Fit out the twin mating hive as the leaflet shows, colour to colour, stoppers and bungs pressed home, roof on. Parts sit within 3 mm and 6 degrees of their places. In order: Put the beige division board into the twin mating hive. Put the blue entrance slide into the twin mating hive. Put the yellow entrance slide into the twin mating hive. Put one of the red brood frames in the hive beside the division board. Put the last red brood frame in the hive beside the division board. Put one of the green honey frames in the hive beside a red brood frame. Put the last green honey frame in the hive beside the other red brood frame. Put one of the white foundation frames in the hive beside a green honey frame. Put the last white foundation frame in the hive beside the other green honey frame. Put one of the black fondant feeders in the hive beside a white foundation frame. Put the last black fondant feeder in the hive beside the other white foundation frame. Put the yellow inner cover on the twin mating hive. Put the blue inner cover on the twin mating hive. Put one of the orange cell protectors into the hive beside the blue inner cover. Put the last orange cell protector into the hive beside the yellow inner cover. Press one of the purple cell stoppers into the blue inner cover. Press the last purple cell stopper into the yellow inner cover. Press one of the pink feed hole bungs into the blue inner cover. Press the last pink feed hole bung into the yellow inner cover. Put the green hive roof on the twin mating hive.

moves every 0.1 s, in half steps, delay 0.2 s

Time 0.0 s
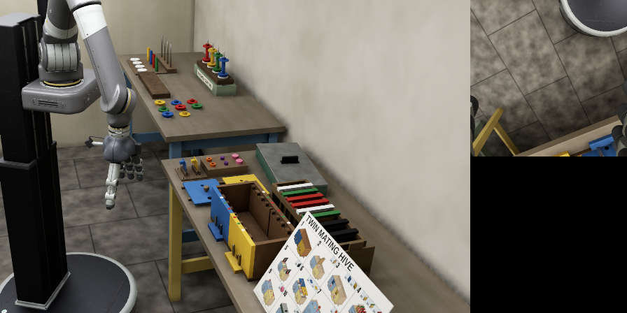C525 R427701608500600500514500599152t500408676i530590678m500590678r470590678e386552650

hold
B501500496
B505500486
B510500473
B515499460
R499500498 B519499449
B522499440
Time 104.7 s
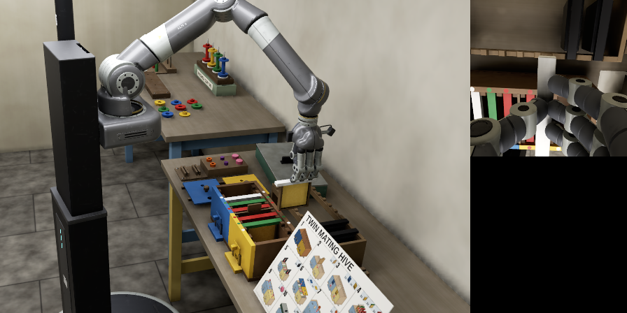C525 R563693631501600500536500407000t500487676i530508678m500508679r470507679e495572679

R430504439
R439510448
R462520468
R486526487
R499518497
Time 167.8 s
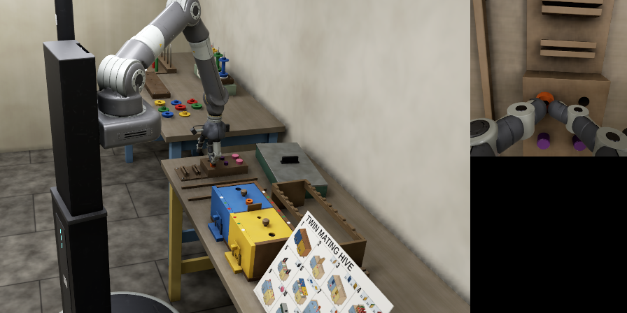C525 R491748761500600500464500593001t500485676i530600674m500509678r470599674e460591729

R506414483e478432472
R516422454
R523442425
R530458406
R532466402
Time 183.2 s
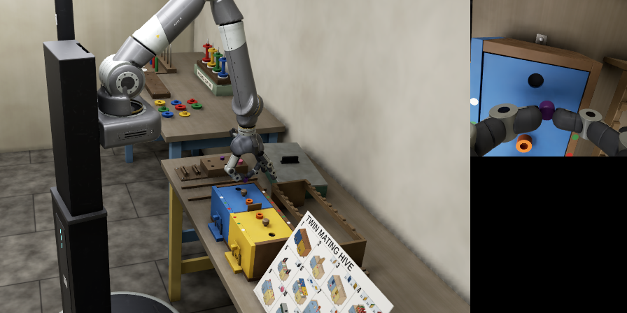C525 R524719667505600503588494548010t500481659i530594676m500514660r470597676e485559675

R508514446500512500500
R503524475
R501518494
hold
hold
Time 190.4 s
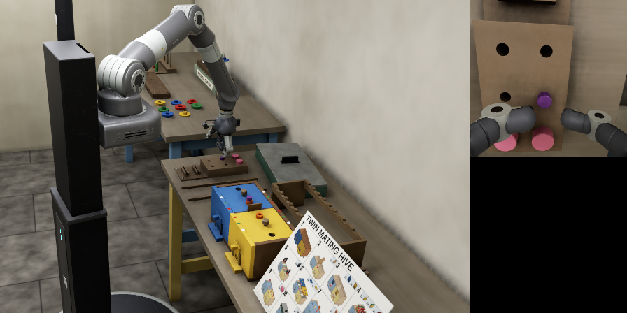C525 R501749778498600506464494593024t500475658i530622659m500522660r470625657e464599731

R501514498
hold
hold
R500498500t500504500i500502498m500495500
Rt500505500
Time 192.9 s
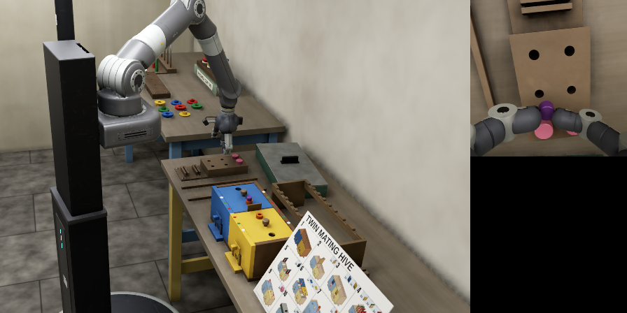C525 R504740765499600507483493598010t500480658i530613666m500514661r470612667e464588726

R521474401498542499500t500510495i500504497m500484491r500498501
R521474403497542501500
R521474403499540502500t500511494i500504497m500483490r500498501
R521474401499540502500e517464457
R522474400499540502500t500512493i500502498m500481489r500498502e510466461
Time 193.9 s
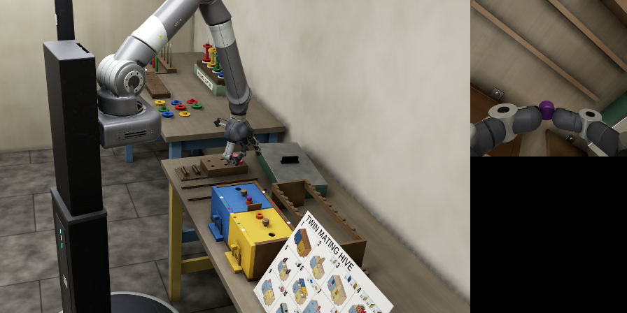C525 R517724707504600505561493579010t500481658i530609669m500514661r470606671e476564698

R522482400500532500500
R523488398499528502500t500515491i500499500m500477485r500498501
R522494400497520501500m500476484r500498501
R522498400498516499500
R522500400500514500500t500516490i500495503m500475483r500497502
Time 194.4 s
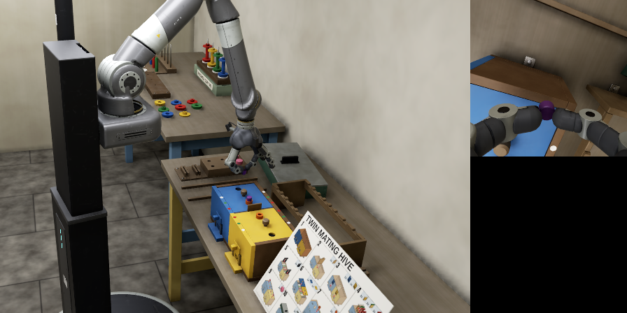C525 R523720682505600504580493559010t500481658i530611668m500514661r470604672e480560685

R523500398500514500500i500492505m500474482
R523500398498514499500e524506451
R522500400498514499500t500517489i500494503m500473481r500498501e522508455
R521500401500514500500
R523500398500514500500t500518488i500496502m500472480r500497501
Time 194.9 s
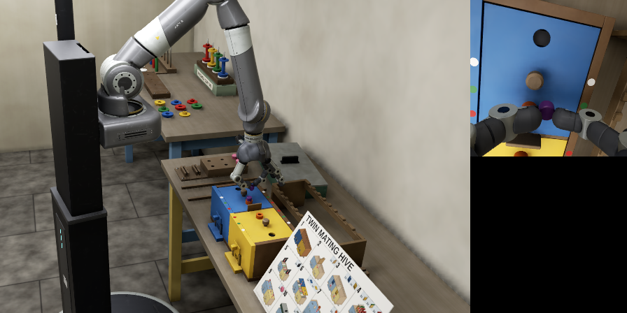C525 R529720654506600503588493548010t500481659i530604672m500514661r470601674e488560669

R522500404500514500500t500519488i500495502m500471480r500497501
R520504418498512499500
R510514447498508499500t500519487i500496502m500470478r500498501
R505522476
R501516494500502500500
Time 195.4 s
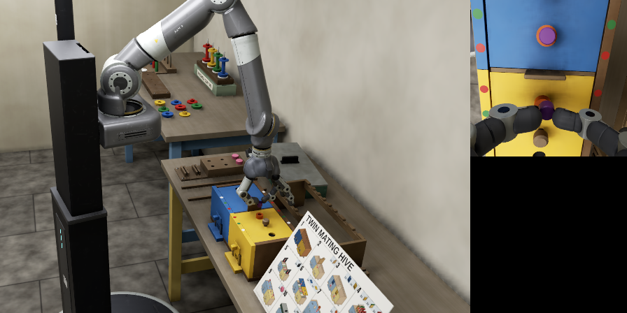C525 R535720628506600502593493537010t500481659i530597675m500514661r470597675e494563655

R500506500
hold
hold
R500502500
R501506498
R501512498
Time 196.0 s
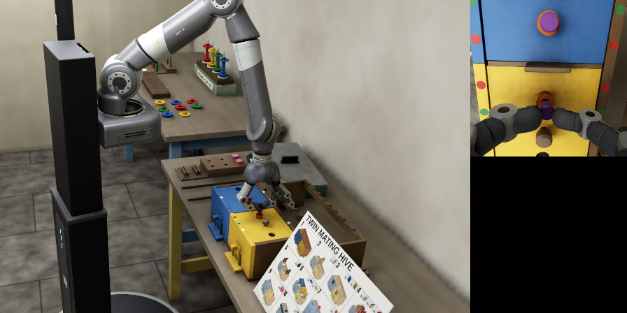C525 R535723627506600502593493535010t500481659i530596676m500514661r470596676e497566652

R498516499
R498516499
R500514500
R500516500
R500520500
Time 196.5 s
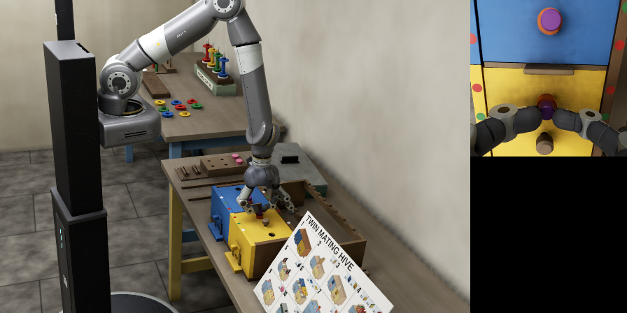C525 R535726627506600502593493535010t500481658i530596676m500514661r470596676e498568650

R500520500
hold
hold
R500508500
R497502501t500515492i500499500m500476486r500499500
R497500501t500505497m500491496e500502509
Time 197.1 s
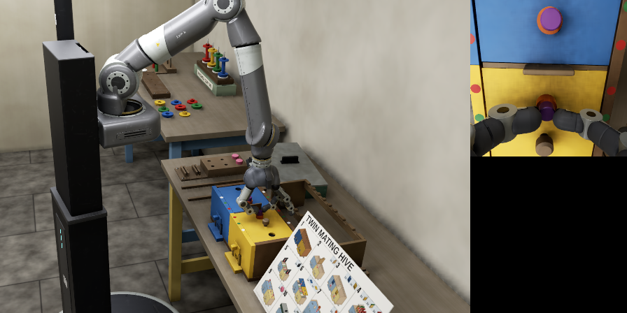C525 R535727627507600502593493535010t500481657i530596676m500515660r470596676e499568650

Rt500499500i500501500m500501500r500501500e501502507
Rt500498500i500501500m500502500r500501500
Rt500496500m500504500
R501500498t500495500m500505500
Ri500514492m500507500r500514492
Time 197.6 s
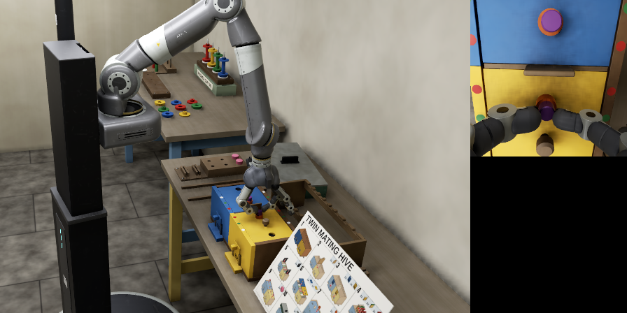C525 R535727627506600502593493535011t500480657i530596676m500514660r470596676e498568651

Ri500518489r500517491
Ri500522486r500516490
Ri500516489r500515489
R500498500i500511492r500512490
R500486500r500509493
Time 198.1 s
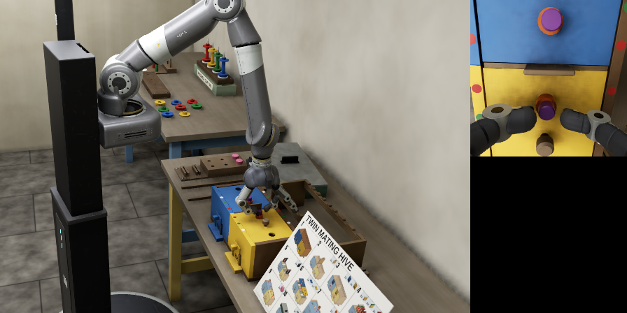C525 R535727627506600502593493535023t500476657i530613666m500522660r470611667e498568651

R500470500i500503498r500505496
R499454502
R499448502
R500456500
R500472500
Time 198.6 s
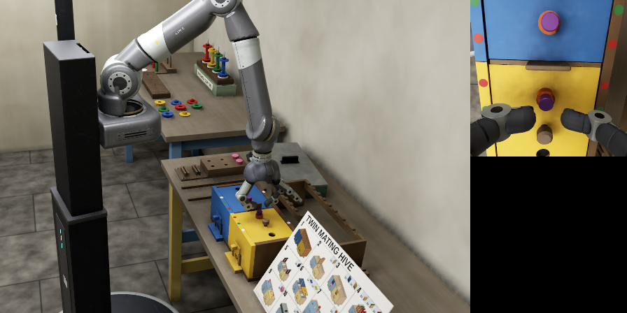C525 R535720627506600502593493535024t500475657i530623658m500523660r470624657e495564653

R500486500
hold
hold
hold
Rt500500501
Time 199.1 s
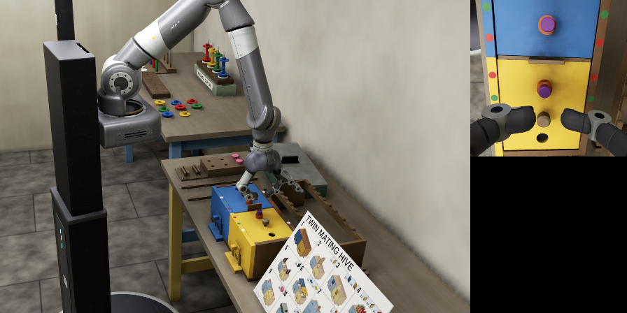C525 R535713627506600502593493535024t500475657i530624657m500523660r470624657e490560656

Rt500493508m500508507
Rt500474518m500529517
Rt500450520m500546519
Rt500445511m500552510
Rt500457501
Rt500475496m500523497
hold
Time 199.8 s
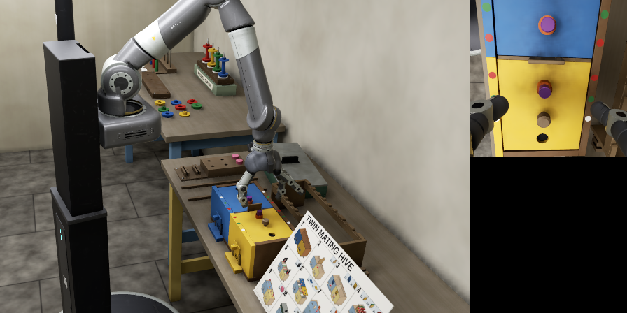C525 R535713627506600502593493535112t500432680i530624657m500568681r470624657e491560656

hold
R498500517500494500500t500503500m500496500
R495502538500486500500t500511500m500488500
R492502563497478501500t500511500m500488500
R491502582497472501500t500510499m500490499
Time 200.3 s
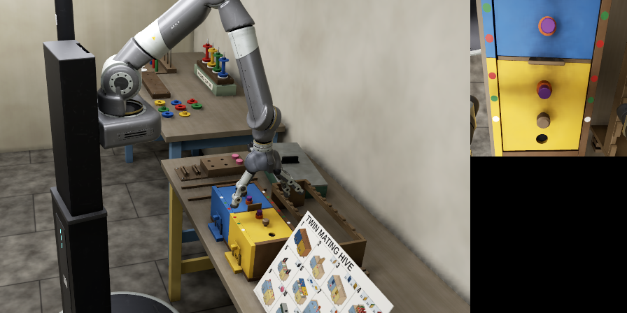C525 R535713628506600503593493537152t500409676i530624657m500589678r470624657e490559656

R489504595499468502500t500508499m500489499
R487504600499466502500t500507500m500489500
R488504601498464499500t500506500m500488500e483498554
R487504603500464500500t500507499m500487500e482500556
R486504602499466502500t500507499m500488500e481502553
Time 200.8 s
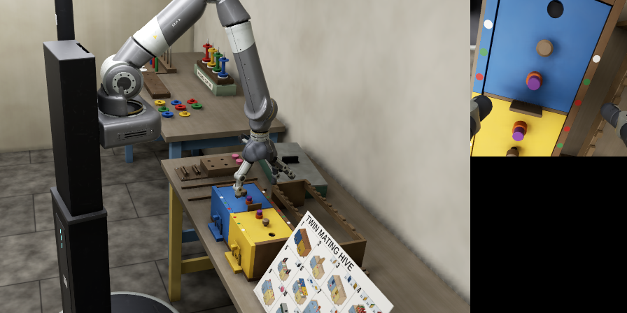C525 R532714650504600502579495561121t500424676i530624657m500569678r470624657e487558667

R488504601499466502500t500508499m500488500e481504553
R488504601500466500500t500509500m500488500
R487506603500466500500t500509500m500488500
R486510602498468499500t500510500m500488500
R487512600498470499500t500510500m500488500
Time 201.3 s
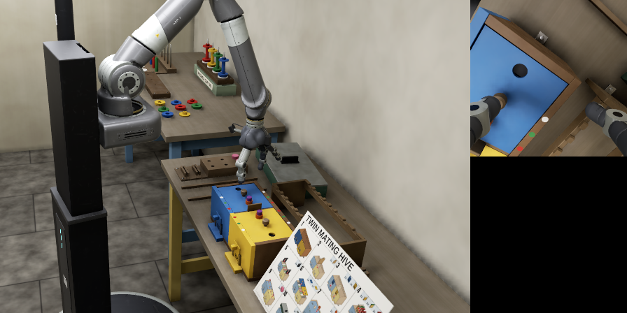C525 R528716682503600503552496586089t500436676i530624657m500549678r470624657e480559685

R488514601499472502500t500510500m500488500
R488516601499474502500t500510500m500488500
R489516599500476500500t500512500m500488500
R487516600500476500500t500512500m500489500e481528553
R487518600500476500500t500512500m500495500e481532553
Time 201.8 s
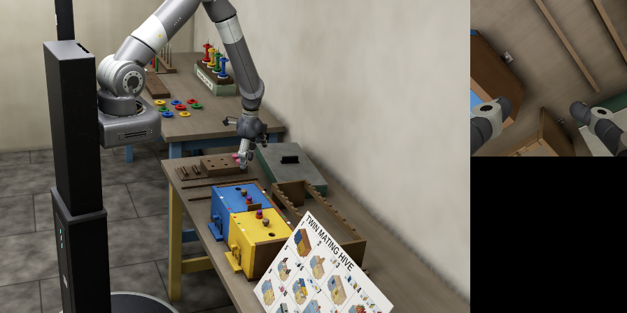C525 R525719707502600501528498596061t500448676i530624657m500533678r470624657e476564697

R487518600500474500500t500512500m500496500e483532549
R489518599500474500500t500512500e482534547
R489518599500476500500t500512500e483538545
R487518599500476500500t500505500m500499500e483540543
R487518600502476501500t500506498i500498502m500488496r500498502e484540541
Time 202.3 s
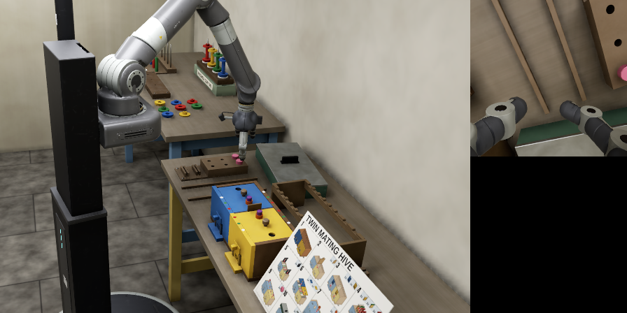C525 R521725738501600500502500600032t500467676i530624657m500522678r470624657e469575715

R487518600502476501500t500503500i500501500m500499500r500501500e486544538
R487518599500474500500t500504500
R487520599500474500500t500503501m500506502
R488524597500476500500t500505499i500499501m500493498r500499501
R491536582500480500500t500502500i500501499m500501500r500501499
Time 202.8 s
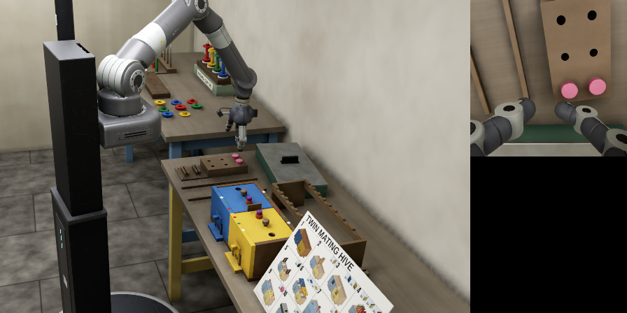C525 R518729763500600500480500598022t500473675i530625657m500519677r470625657e466586724

R492548563503486499500i500501499r500501499
R496546536503492499500m500505501
R498536513
R500520500r500502498
Ri500502498
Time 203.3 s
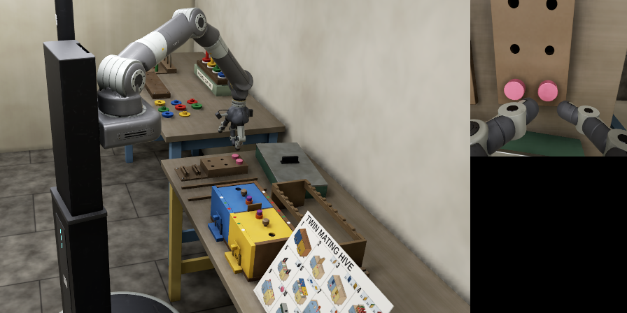C525 R515741783500600499464501593021t500476675i530623658m500521678r470623658e466604732

hold
hold
R500512500
R500524500
R501528498
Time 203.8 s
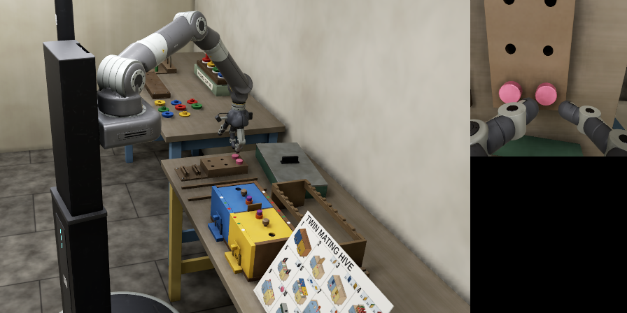C525 R515742783500600500464500593021t500476676i530623659m500521678r470623659e466605732

R500522500
R500510500
hold
hold
R498500499t500504500i500502498m500496500r500502498
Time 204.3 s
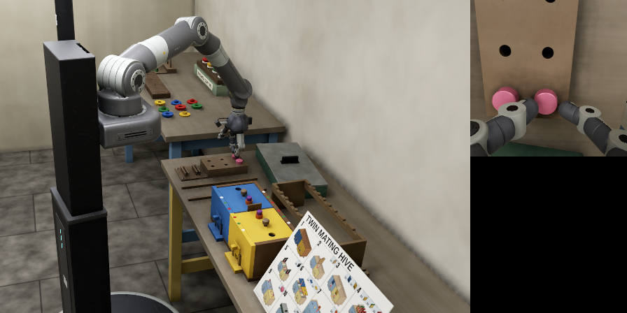C525 R515748783500600500465500593022t500476676i530623659m500521678r470623659e467609732

R500502500
Rt500504500m500496500
Rt500504500m500496500
Rt500504500m500496500
Rt500504500m500496500
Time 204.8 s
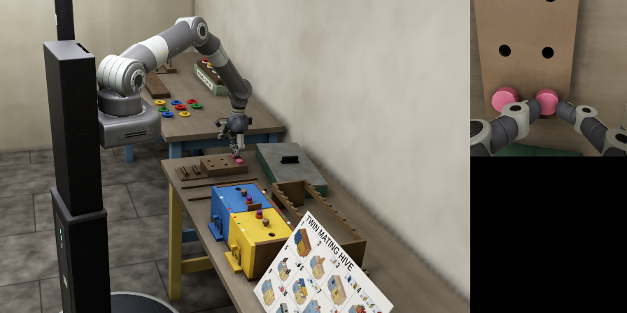C525 R515748783500600500465500593014t500480675i530622659m500517678r470622659e467609732

Rt500504500m500495500
Rt500504500m500495500
Rt500504500m500499500
Rt500504498i500502498m500493497r500502498
Rt500512495i500499501m500480491r500499501
Rt500519490i500496504m500469483r500495504
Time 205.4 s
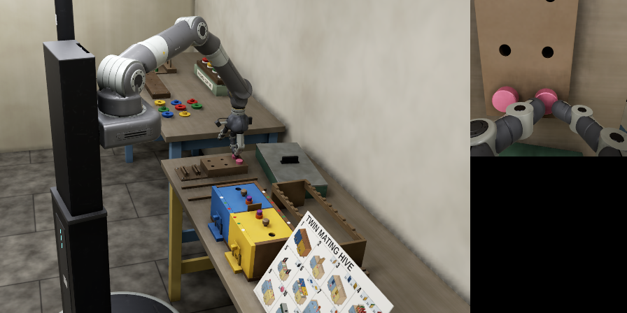C525 R515748783500600500464500593006t500484676i530622659m500514679r470622659e467609732

Rt500522489i500493506m500465480r500492506
Ri500491507r500491507
Ri500492506r500492506
Ri500494504r500492505
Rr500495503
Ri500496502r500496502
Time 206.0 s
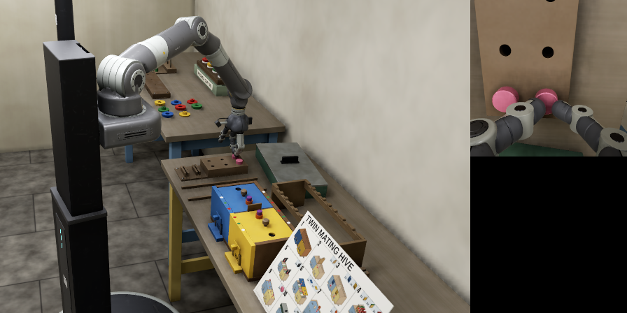C525 R515748783500600500464500593006t500484676i530611668m500514679r470611668e467609732

Ri500495503r500494503
R499492497i500494504r500494503
R499474497i500494503r500494503
R501452485i500497502r500494503e490454493
R501440458
R502448432i500498501r500496502
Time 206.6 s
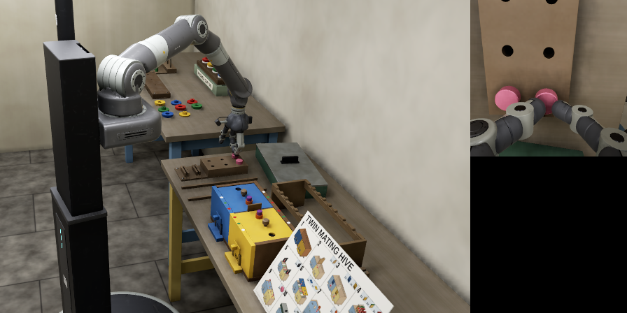C525 R515744783500600500464500593006t500484676i530602674m500514679r470600674e466603731

R503464412i500499500r500497501
R502478401
R503480399i500499500
R504480397i500497501
R502480396
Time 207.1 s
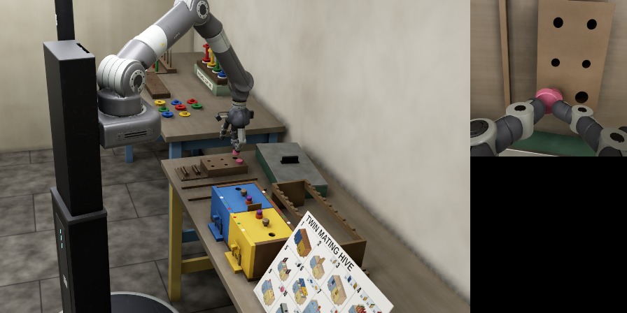C525 R515734764500600501464500593006t500484676i530600674m500514679r470595676e468587723

R502480396i500496501e515454456
R503480399
R502480401
R503480399
R503480399
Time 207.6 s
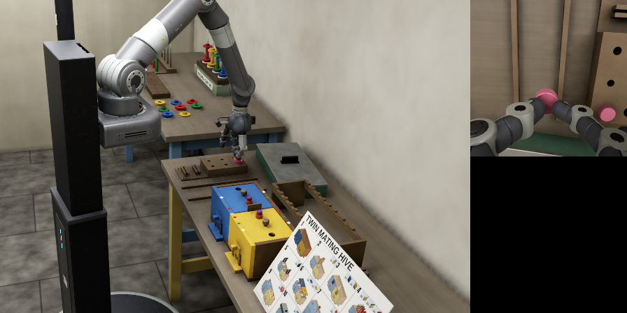C525 R516728735500600501464500593006t500484676i530595676m500514679r470594676e474573710

R501480398
R501480398
R503482399
R504484397
R504486397
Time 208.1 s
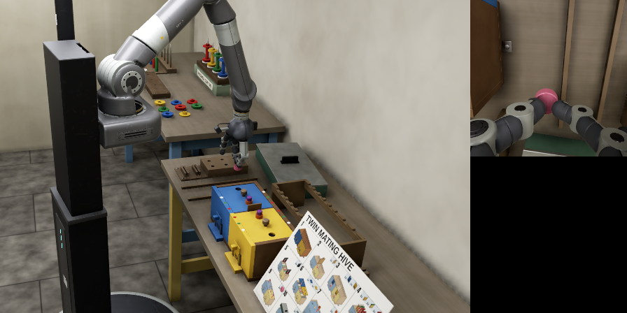C525 R517722707500600501464500593006t500484676i530595676m500514679r470594676e479563692

R502490401
R501494407e511488445
R500502427
R502508454
R500510478
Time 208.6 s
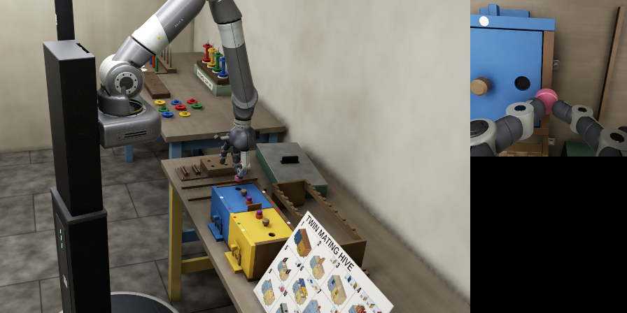C525 R517719679500600501464500593006t500484676i530595676m500514679r470594676e484557673

hold
R500500500
hold
hold
R500504500
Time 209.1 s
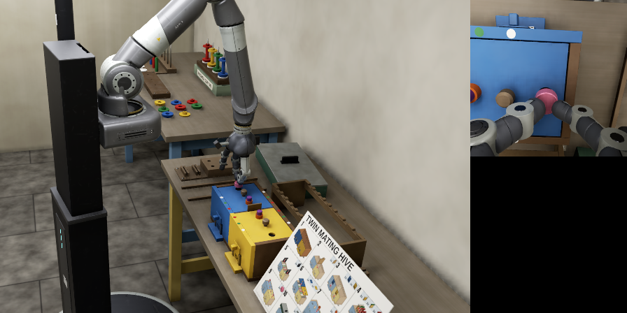C525 R517721673500600500464500593006t500484676i530595676m500514679r470594676e486558669

R500506500
R501512498
R501516498
R500516500
R500516500
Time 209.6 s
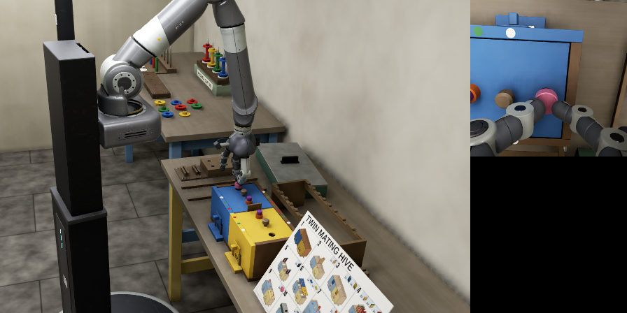C525 R517722672500600500464500593006t500484676i530595676m500514679r470594676e487559669

R500520500
R500522500
R500520500
hold
R500520500
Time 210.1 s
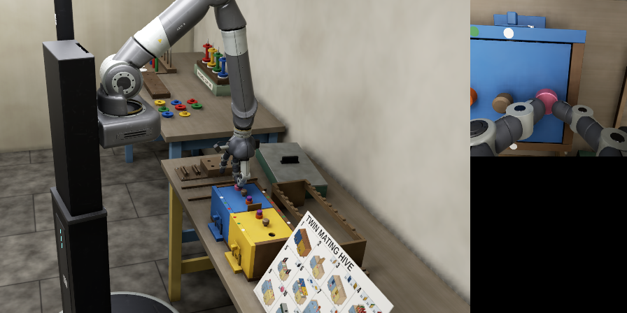C525 R517724672500600500465500594006t500484676i530595676m500514678r470594676e489561670

hold
R500518500
R500510500
R500502500m500466481
R500500500t500515493i500508497m500475487r500508496
Rt500503498i500516491m500493496r500520489
Rt500494500i500522487m500506500r500520488
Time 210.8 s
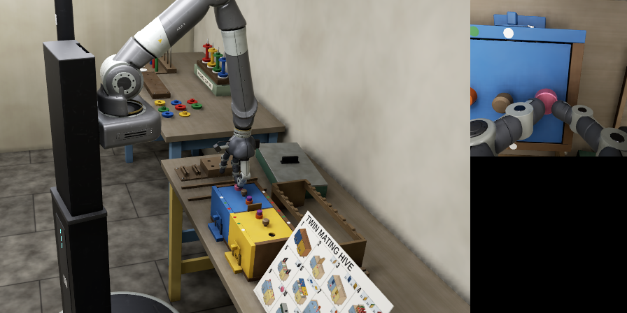C525 R517724673500600500464500593006t500484676i530595676m500513678r470594676e488560670

Rt500492500m500509500r500516489
Rt500491501i500513490m500510501r500514489
Ri500509493m500505500
Rt500498500m500501500
R500496500
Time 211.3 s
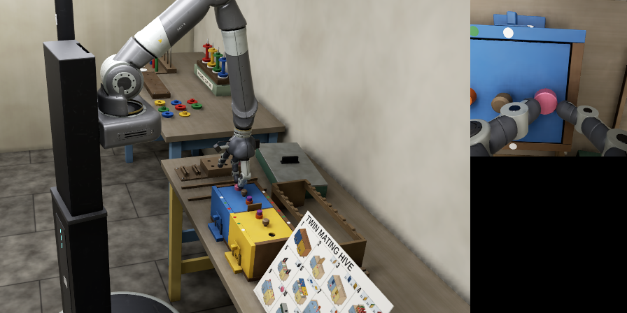C525 R517724673500600500464500593020t500477676i530618662m500521678r470619662e488560669

R500480500t500501500
R499462506
R499462538
R502472570
R503492593
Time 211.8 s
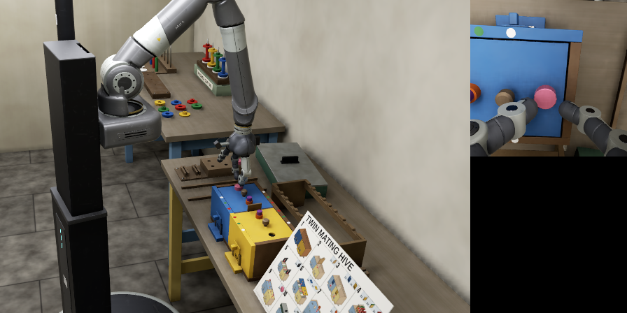C525 R517720673500600500464500593023t500476676i530625657m500522678r470624657e485557669

R503510604e485520575
R502518606e489528577
R504520606e488530570
R503520604e488532565
R503520604
